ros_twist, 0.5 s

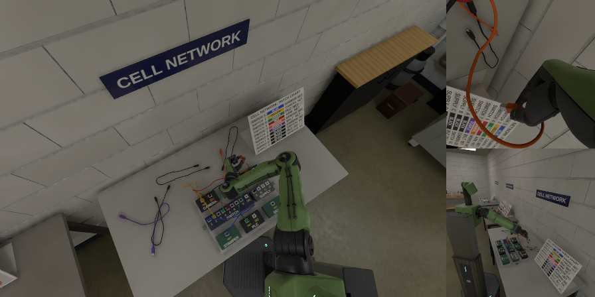R 220 -582 1074, -67 -72 -19, 74 -60 -30, 1, tips 17 35 125, 16 57 126, 7 45 63, -11 43 56. Base. Camera 308 -147 2116, 1 -42 -91, -100 -7 2

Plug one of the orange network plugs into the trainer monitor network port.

twist: {linear: {x: -0.010, y: 0.039, z: -0.028}, angular: {x: 0.25, y: 0.53, z: 0.20}}
gripper: {position: 0.000}
thumb: {thumb_x: 0.000, thumb_y: 0.000, thumb_z: 0.000}
index: {index_x: 0.000, index_y: 0.000, index_z: 0.000}
middle: {middle_x: 0.000, middle_y: 0.000, middle_z: 0.000}
ring: {ring_x: 0.000, ring_y: 0.000, ring_z: 0.000}
cmd_vel: {linear: {x: 0.000, y: 0.000}, angular: {z: 0.000}}
